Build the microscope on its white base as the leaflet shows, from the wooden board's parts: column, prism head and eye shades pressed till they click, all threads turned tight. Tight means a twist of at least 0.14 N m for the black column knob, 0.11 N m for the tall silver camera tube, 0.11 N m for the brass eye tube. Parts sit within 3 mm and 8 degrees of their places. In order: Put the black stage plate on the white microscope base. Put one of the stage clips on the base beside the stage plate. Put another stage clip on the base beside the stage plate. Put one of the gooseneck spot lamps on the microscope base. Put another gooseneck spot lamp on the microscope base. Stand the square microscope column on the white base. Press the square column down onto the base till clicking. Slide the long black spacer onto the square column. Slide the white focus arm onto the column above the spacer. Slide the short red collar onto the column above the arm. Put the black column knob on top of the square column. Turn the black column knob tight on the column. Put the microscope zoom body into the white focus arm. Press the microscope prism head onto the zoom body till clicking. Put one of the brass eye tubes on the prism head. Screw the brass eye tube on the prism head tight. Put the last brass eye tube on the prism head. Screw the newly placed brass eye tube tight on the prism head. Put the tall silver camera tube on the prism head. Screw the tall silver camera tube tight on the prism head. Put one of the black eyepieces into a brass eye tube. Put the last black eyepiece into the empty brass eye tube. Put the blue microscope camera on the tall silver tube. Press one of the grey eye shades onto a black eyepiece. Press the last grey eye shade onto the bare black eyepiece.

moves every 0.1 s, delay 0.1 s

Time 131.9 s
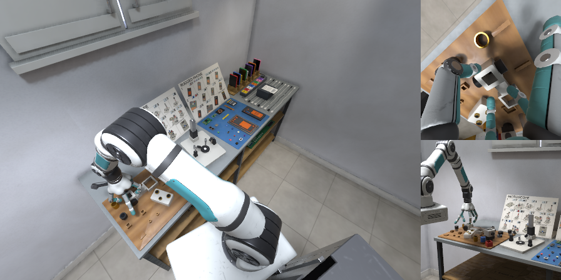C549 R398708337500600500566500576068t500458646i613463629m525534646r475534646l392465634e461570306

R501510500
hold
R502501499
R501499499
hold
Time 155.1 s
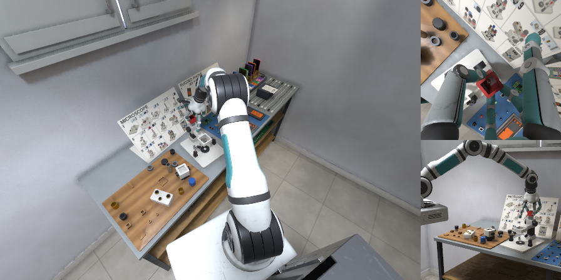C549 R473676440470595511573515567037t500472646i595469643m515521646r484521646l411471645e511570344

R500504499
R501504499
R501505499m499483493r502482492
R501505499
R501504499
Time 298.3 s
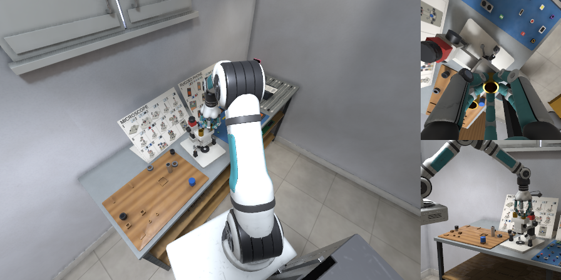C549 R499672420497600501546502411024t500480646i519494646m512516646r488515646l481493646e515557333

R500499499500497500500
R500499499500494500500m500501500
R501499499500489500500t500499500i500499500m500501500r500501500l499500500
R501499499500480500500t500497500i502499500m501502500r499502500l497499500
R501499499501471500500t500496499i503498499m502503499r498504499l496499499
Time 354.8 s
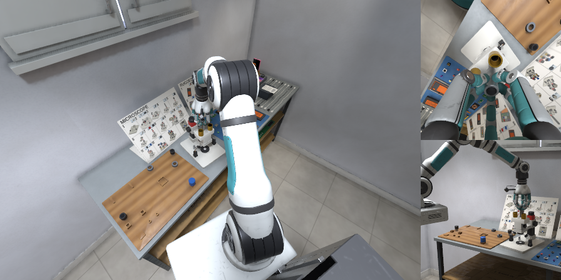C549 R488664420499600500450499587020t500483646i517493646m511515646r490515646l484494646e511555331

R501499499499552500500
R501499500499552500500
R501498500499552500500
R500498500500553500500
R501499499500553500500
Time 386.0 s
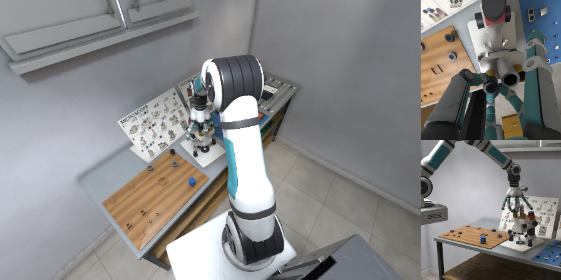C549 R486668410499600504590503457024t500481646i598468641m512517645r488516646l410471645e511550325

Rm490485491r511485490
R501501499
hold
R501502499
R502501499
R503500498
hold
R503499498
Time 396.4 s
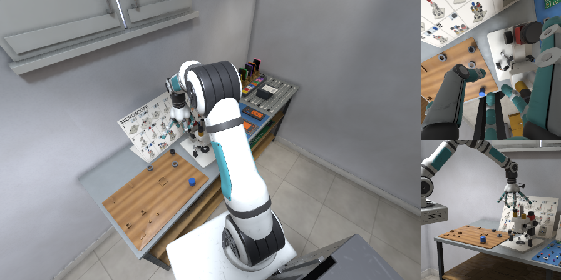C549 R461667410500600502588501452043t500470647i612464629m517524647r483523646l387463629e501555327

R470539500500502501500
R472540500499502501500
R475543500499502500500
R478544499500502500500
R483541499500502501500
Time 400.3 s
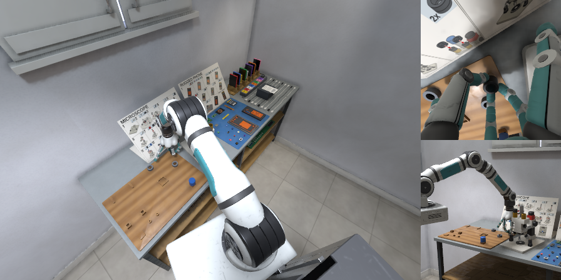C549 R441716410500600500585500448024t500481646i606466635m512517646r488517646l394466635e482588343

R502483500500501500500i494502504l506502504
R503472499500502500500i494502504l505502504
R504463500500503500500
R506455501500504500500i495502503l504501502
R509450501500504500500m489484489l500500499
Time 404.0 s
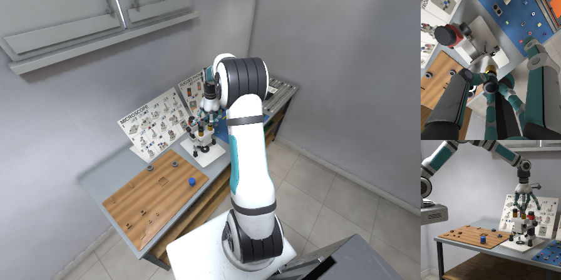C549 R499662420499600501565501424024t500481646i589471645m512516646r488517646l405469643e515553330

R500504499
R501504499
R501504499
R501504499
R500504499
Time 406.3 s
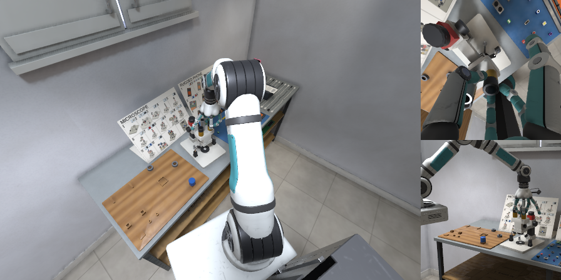C549 R499669420499600500565501424037t500474646i595469642m515521647r485521646l401468641e515556332

R501498499t500498501i510497493m501502500r499502501
R501491499t500497501i506498495m502503500r498503501l494498495
R501482499i503499497
R500470498t500498500r498502500
R499463496500499500500i503499497
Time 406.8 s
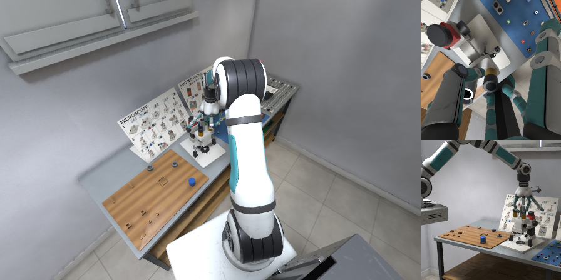C549 R499665420499600501565501424048t500468647i611464631m519526647r482525647l387464630e515554331

R497465490500498500500
R494473483500498500500
R490485473500498500500
R487495465500498500500
R485506459500497500500
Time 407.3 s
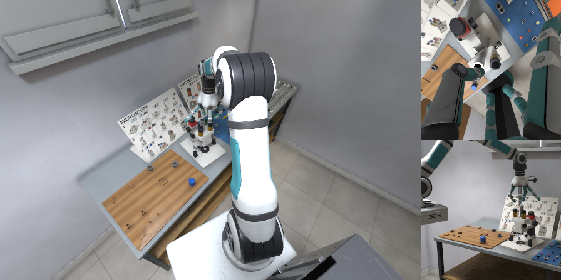C549 R496650413499600501567501426050t500467647i612464630m519527647r481526647l387464629e515547321

R484514456499497500500
R484521455499497500500
R485525457500497500500
R485528458500497500500
R485530460500497500500
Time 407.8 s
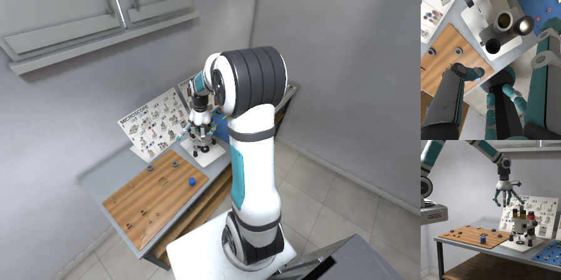C549 R487659391499600501571501430050t500467647i612464630m519527647r481526647l387464629e514540309

R486532462499497500500
R488534464499497500500
R489537466500497500500
R489539467500497500500
R490541470500497501500
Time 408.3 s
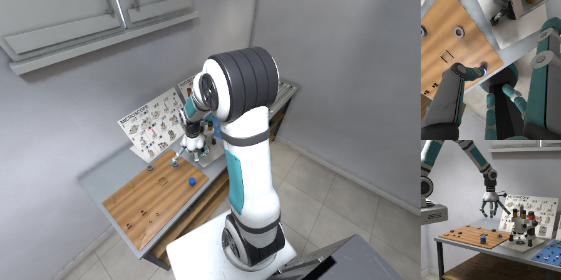C549 R479677371500600501575500434050t500467647i612464630m519527647r481526647l387464629e509540307

R491542474500497501500
R494541480500497500500
R496537487500497500500
R498529493
R500520497500499501500
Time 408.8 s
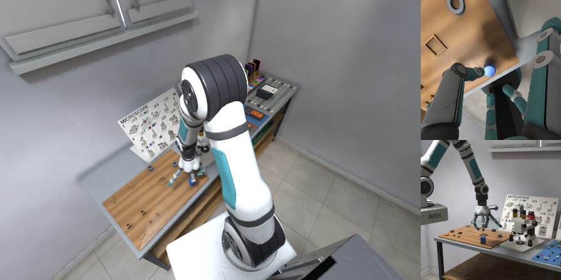C549 R475699359501600501579500438050t500467647i612464630m519527647r481526647l387464629e500547316

R502509499
R502502500
hold
hold
hold
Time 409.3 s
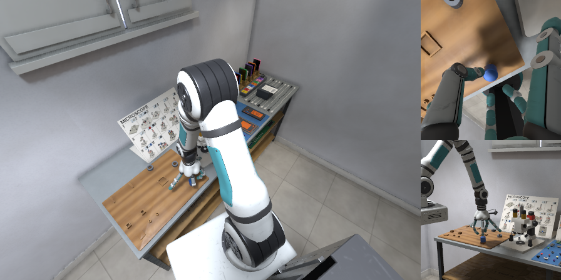C549 R475705358500600501579500439050t500467647i612464630m519527647r481526647l387464629e498551320

R500506501
R500513501499500500500
R500518501
R501518500
R501515500
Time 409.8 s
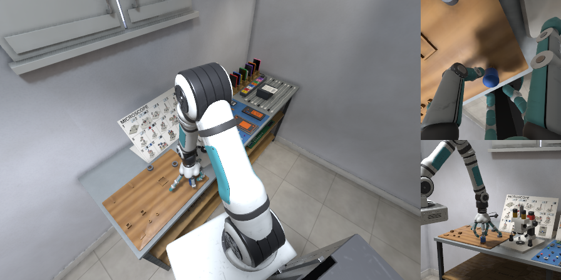C549 R474711359500600499579500439050t500467647i612464630m519527647r481526647l387464629e496554324

R501510499
R501505499
R501501500
hold
hold
hold
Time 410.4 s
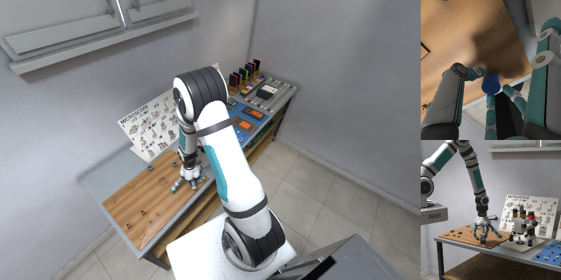C549 R474715359500600500579500439050t500467647i612464630m519527647r481526647l387464629e494558327

Rt500504500i501500499m498497500r502497500
R502500500t500507500m496494500r504494500
Rt500510500m494492500r506492500
R501500500t500505500i502499498m497496500r504496500
Rt500505500m497495500r504495500
Rt500504498i502499498m498497498r502496498
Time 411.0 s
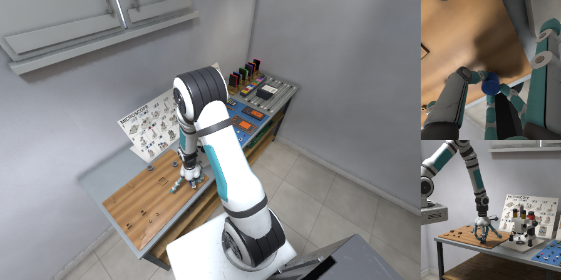C549 R474716359500600500579500439034t500476647i611464631m515520647r485521647l387464629e494558327

Rt500512494i499500501m493491495r506491495l503500502
Rt500520488i495502504m489486490r510485490l506501505
Rt500521487i492502507m489485490r511484489l506502505
Rt500520488i494502505r511485490l506502505
R501498500i494502505l506502505
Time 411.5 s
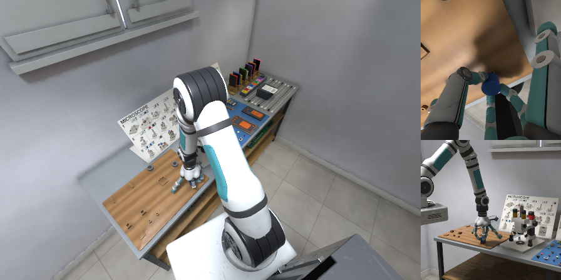C549 R474716359500600500579500439030t500478646i607465635m513519646r486519646l393465634e494558327

R501493500t500519489i494502504l506502505
R501487499l506502504
R501483499
R501481500i495502503l503501502
R502474501500501500500i494502504m490485491l505502503
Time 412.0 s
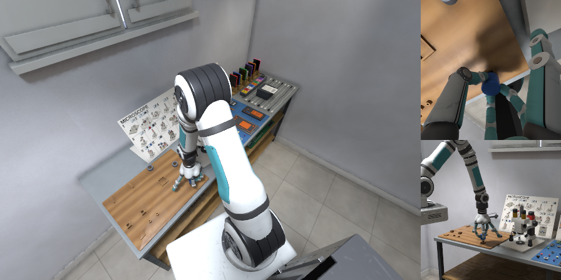C549 R474710359500600500579500439030t500478646i600468640m513519646r486519646l401468640e495555324

R502466502500502500500
R502457504500503500500
R503451507500503500500l503501501
R504450511500503500500
R505451515500503500500l503501501
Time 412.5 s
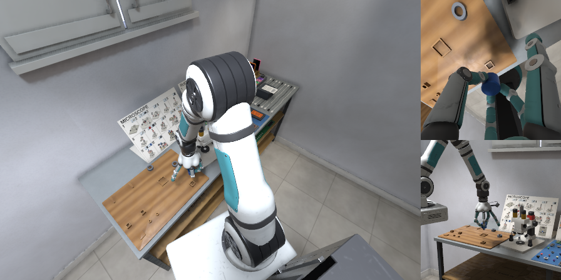C549 R475689362500600500577500436030t500478646i594469643m514519646r486519646l407470643e503544312

R505452520500503500500l504501502
R506454524500503501500
R507457527500503501500
R509460531500503500500
R510463535500503500500
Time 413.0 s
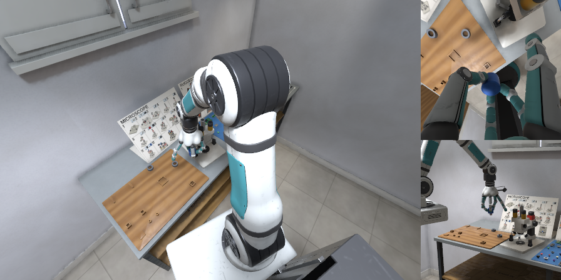C549 R478665374499600500573501431030t500478646i594470644m514519646r486519646l411471645e512538302

R510467538500503500500
R511471541500503500500
R511475543501503500500
R512480545501503500500
R512484546501503500500
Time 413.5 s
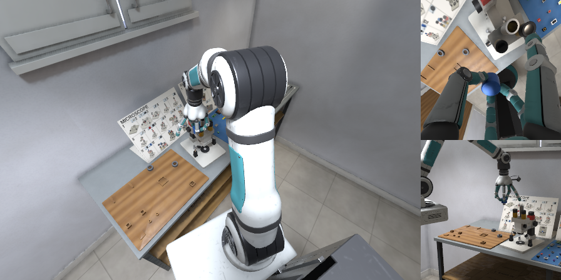C549 R483649396498600501569502427030t500478646i594470644m514519646r486519646l411471645e513540308

R512488546
R511492542501502501500
R510498533501502501500
R507502524501502500500
R504505513
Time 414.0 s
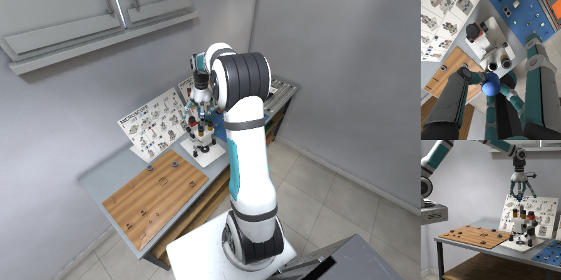C549 R488645417498600501566502425030t500478646i594470644m514519646r486519646l411471645e513548322

R501507504
R501505500
hold
hold
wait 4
R500500499r510484490
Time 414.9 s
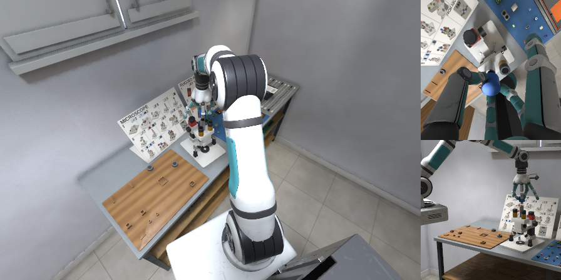C549 R489648420498600502565503424030t500478646i594470644m514519646r486519646l411471645e513550325

R500502498
R500504498
R500504499
R500504499
R500504499
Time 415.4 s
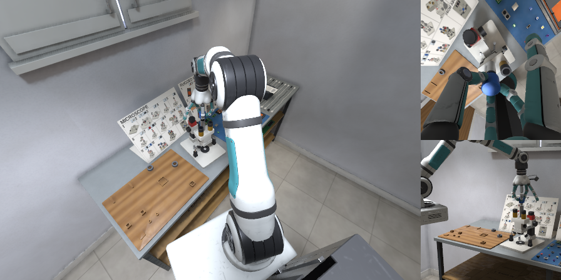C549 R488650420498600502565503424030t500478646i594470644m513519646r486519646l411471645e513551326

R501504499
R501504499
R501504499
R500504499
R500504499
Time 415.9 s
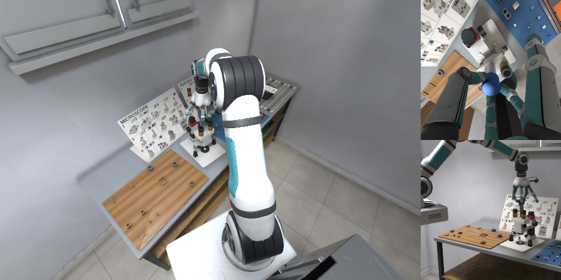C549 R488653420498600502565503424030t500478646i594470644m513519646r486519646l411471645e512551327

R501504499
R501504499
R501504499
R500503499
hold
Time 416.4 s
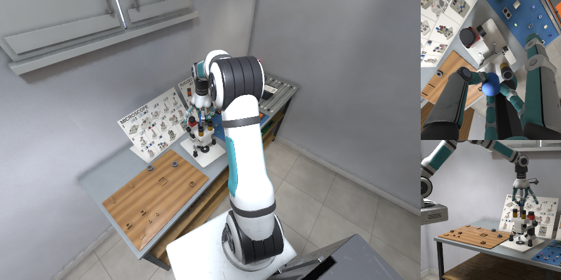C549 R488655420498600502565503424030t500478646i594470644m513519646r486519646l411471645e512552327

hold
R501499499
hold
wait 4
R499499501
R497499503
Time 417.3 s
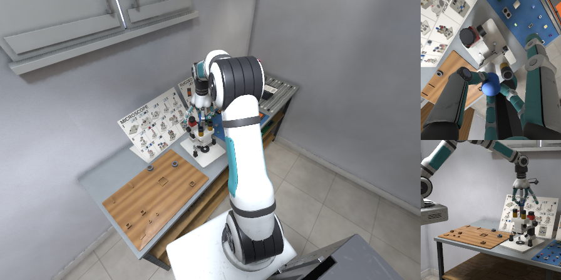C549 R488655420498600502565503424030t500478646i594470644m514519646r486519646l411471645e512552327

R496500504
R497500503m491484491
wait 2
R500500500
hold
Rt500515493m493489494r507488494
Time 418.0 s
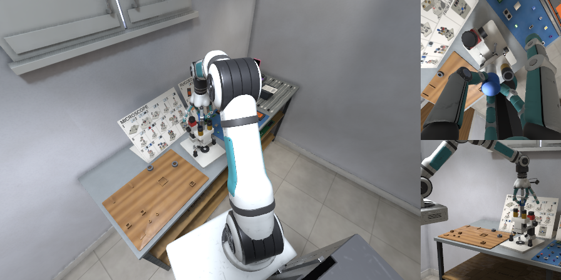C549 R487655421498600501565502424030t500478646i594470644m514518646r486519646l411471645e511553329

R501501499t500505498m497496498r503496498
R502501498t500500499m500501500r500501500
R503501496t500500499
R503501496t500499500m501500500r499500500
R502500497500500500500t500499500m500500499r500500499
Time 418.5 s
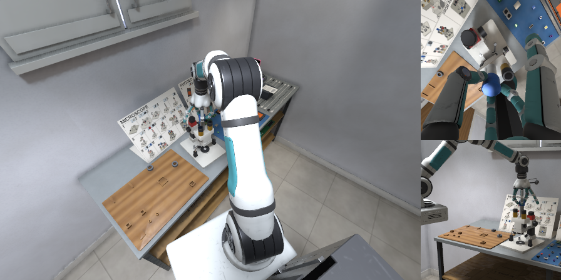C549 R488655420498600502565502424034t500476646i594470644m515521646r486521646l411471645e512553328

Rt500497500m501501499r498501499
Rt500493500i506498496m504505500r496505500l492497496
Rt500493500i511497493m505507500r495506500l487496492
Ri514495490m504505501r497505501l487496492
Rt500497501i512496490m501502501l487496491
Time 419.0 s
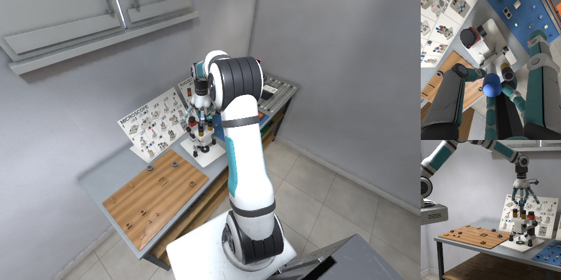C549 R488655420498600502565502424047t500469646i601467639m519526646r481525646l403468641e512552328

R501498499i508497493l488496491
R500491499500497500500i504499497l491497493
R498483497500494500500i504499496l494498495
R492477492500491500500i503499497
R485477488500489500500i503499497
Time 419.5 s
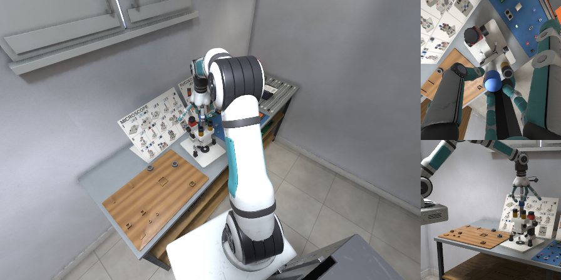C549 R487651419498600501570502428050t500467647i610464631m519527647r481527647l388463630e512551327

R476485482500486500500
R469495477500485500500
R464507474499483500500
R463517473499482500500
R465526474500481500500
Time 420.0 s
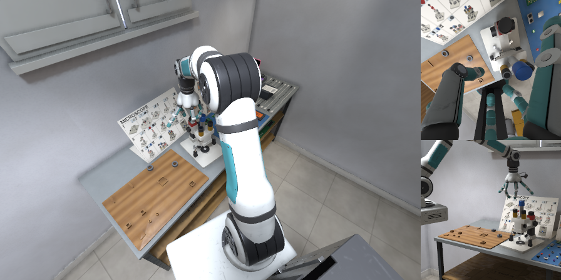C549 R471648409498600501587502450050t500467647i613463629m519527647r481527647l387463629e508547320

R469531477500481500500
R472536479500482500500
R475540481500482500500
R478542483500481500500
R481544485500481500500
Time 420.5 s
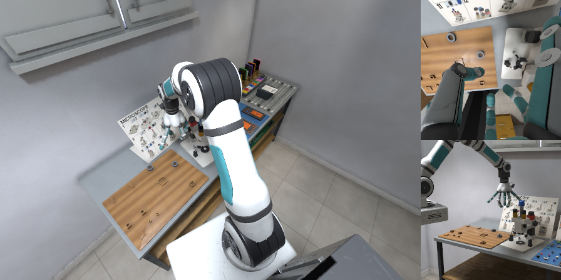C549 R454670396500600500599500487050t500467647i613463629m519527647r481527647l387463629e498552322

R485546488500482500500
R488548490500482500500
R490548492500481501500
R493548494500481501500
R496545496500483500500
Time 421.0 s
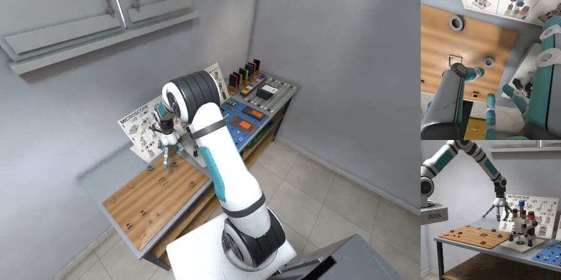C549 R447693392500600500598500519050t500467647i613463629m519527647r481527647l387463629e490561328

R498540497500486500500
R499530498501490501500
R501520499501494501500
R502509499
R502503500
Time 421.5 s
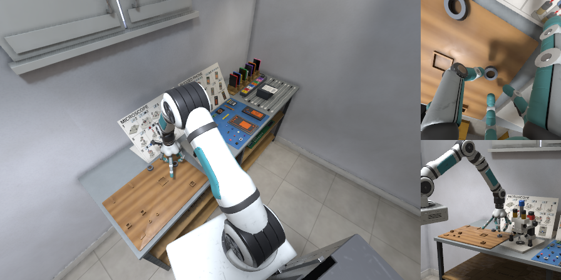C549 R446711391500600500592500538050t500467647i613463629m519527647r481527647l387463629e485571334

R501499500500500500500
hold
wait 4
R502499500
hold
hold
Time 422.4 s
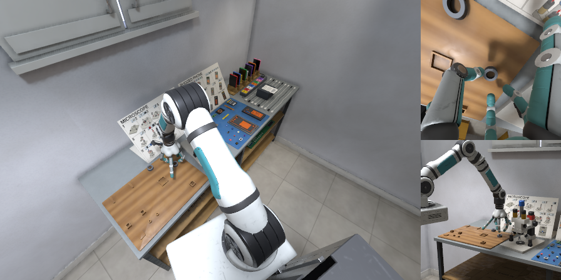C549 R446711391500600500592500538050t500467647i613463629m519527647r481527647l387463629e484572335

hold
R501505499
R501512499
R501518499
R501519500
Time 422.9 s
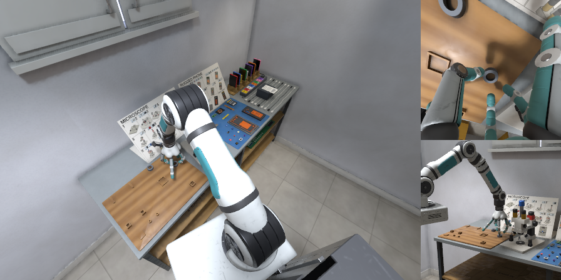C549 R446715391500600500592500538050t500467647i613463629m519527647r481527647l387463629e484573336

R501515500
R501510499
R501505499
hold
hold
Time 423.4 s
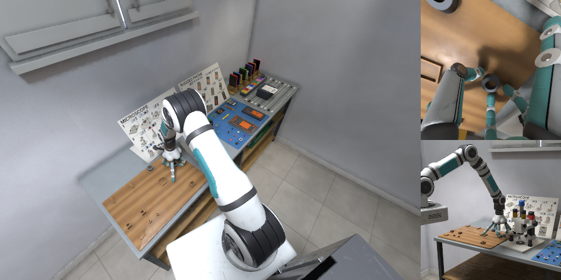C549 R446721390500600500592500538050t500467647i613463629m519527647r481527647l387463629e482578338

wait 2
R501499500t500504500m498496500r502497500
R500500500t500508500m496494500r504494500
Rt500511500m494491500r506492500
Rt500506500m496495500r503496500
Rt500505500m496495500r503496500
Rt500506497i499500501m496495497r503496498
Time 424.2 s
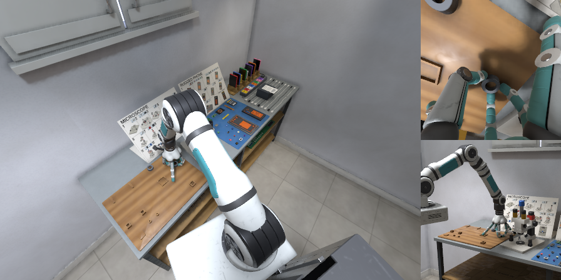C549 R446722391500600500592500538034t500476647i613463629m515520647r485521647l387463629e482579338

Rt500518490i495501504m490487491r509487492l503501502
Rt500527482i494502505m486480485r514480486l506502505
Rt500525484i494502505m487481487r513482487l506502505
Rt500526483i494502505m486479486r514480486l506502505
R502498500t500528481i494502505m485478484r515478484l506502505
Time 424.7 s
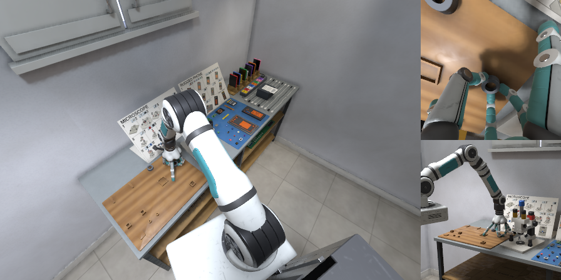C549 R446721391500600500592500538029t500479646i608465633m513519646r486519646l392465633e482579338

R502491500500498500500i494502504m485477484l506502505
R501482500500496500500i494502504l506502504
R502470500500492500500i494502504l506502504
R504461500500489500500i493502504
R506452502500487501500i493502504l505502503
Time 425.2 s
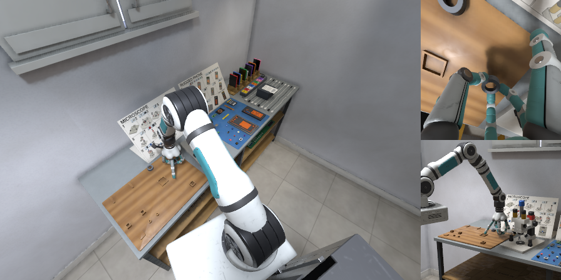C549 R447714391500600500590500544029t500479646i599468640m513519646r487519646l401468640e484574336

R508448503500485500500
R511446506500484500500i495502503l504501502
R514447507499484500500
R517448509499485500500l503501501
R519449510500484500500
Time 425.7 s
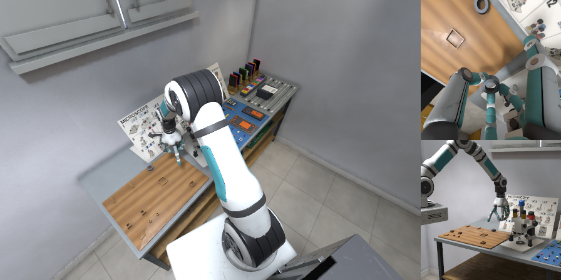C549 R451687393499600500574500567029t500479646i591470645m513519646r487519646l407470643e492558327

R523451512500484500500l503501501
R526453514500484500500
R530456516500485500500
R532459517500485500500
R535463519500484500500
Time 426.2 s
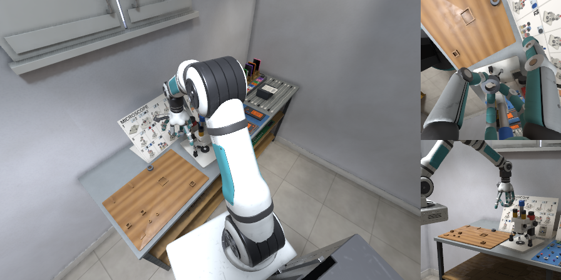C549 R463662400499600500552501586029t500479646i589471645m513519646r487519646l410471645e503549320

R538466521500484499500
R541471522500484499500
R543477523500484500500
R544486523500485500500
R542495523500486500500
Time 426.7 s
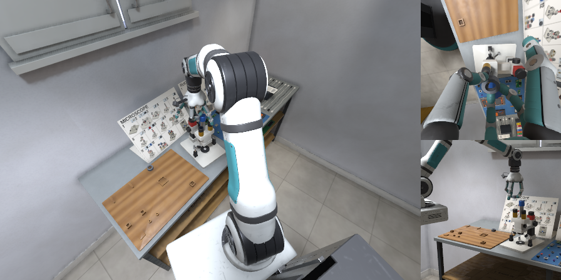C549 R483645412499600500524501597029t500479646i589471645m513518646r487519646l410471645e512547320

R534506518500488500500
R523516512500490500500
R512525505500493499500
R504530501
R501527499501499500500
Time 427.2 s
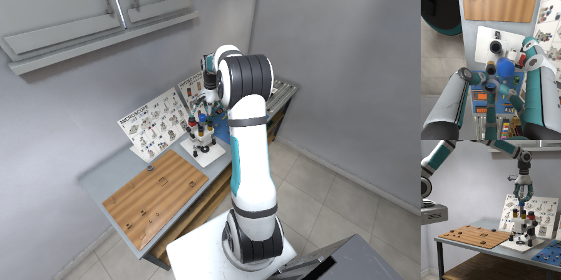C549 R498650420499600499503501600029t500479646i589471645m513518646r487519646l410471645e516551327

R501520499
R501510499
R500503499500500500500
hold
hold
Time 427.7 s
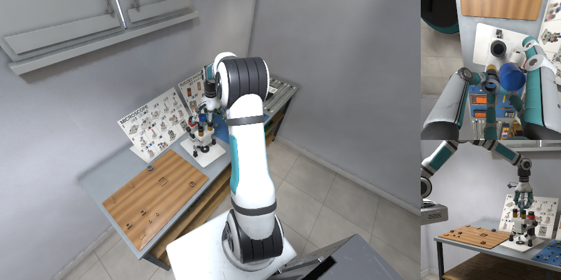C549 R499660420499600499502501600029t500479646i589471645m513518646r487519646l410471645e515553330

R501499499
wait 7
R500499499
Rm485477483r514477484
hold
hold
R501500499
R500502499
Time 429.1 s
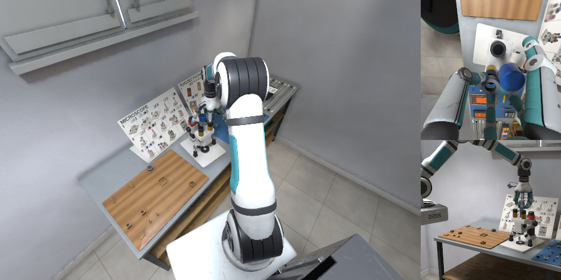C549 R499660420499600499502501600029t500479646i589471645m513518646r486519646l410471645e515553330

R500504499
R500505499501500500500
R500505499
R500504499
R501504499
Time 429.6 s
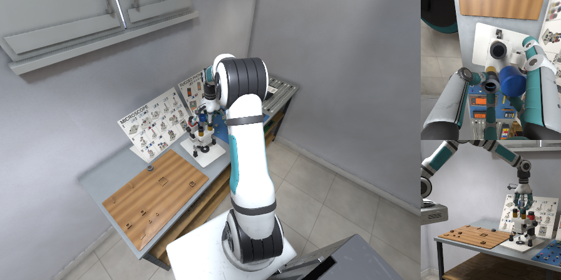C549 R498662420499600500502500600029t500479646i589471645m513518646r486519646l410471645e515553330

R501504499
R501503499
hold
hold
R501500499
R501502499
